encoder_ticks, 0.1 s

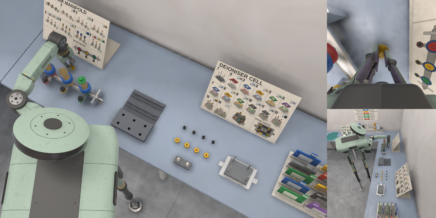R joints -64 98 90 92 82 90 106, 749 166 33, 0 0 -100, 72 -70 0, 13. Torso joints 603. Base. Camera -268 -394 1771, 40 2 -92, 1 -100 -2
1322,3168,3070,3093,2976,3070,3254,13,603,0,0,2048

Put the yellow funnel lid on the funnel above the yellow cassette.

1322,3171,3068,3092,2973,3073,3254,0,603,0,0,2048
